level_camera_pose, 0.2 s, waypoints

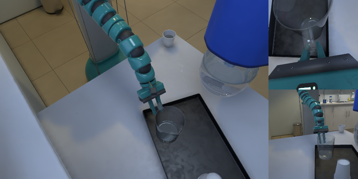R 67 795 413, 29 81 -51, -87 0 -48, 22. Camera 1584, -4 83 55, 100 5 0
R517699353529581449413500452022

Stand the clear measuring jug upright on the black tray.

R517699353529580448413500452000
